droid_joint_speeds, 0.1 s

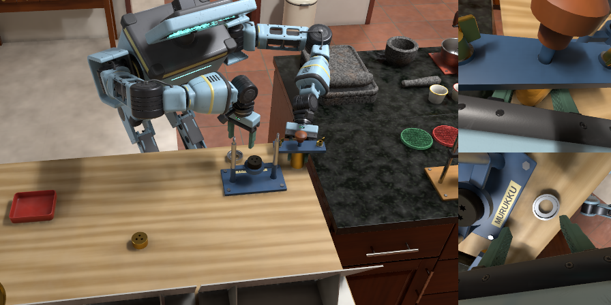R joints 143 11 -101 96 -70 81 -25, 464 11 106, -1 0 -100, -96 -29 1, 74. L joints 124 57 -110 112 -129 15 -145, 596 161 40, 60 -63 -49, -73 -68 -1, 47. Torso joints 328. Base. Camera 1491 -806 1240, -59 44 -67, 59 81 2

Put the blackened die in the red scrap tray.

[0.04, -0.09, 0.11, -0.73, 0.10, 0.35, -0.57, 0.40, 0.00, -0.01, 0.00, 0.00, 0.00, 0.00, 0.00, 0.66, 0.000, 0.000, 0.000, 0.00]
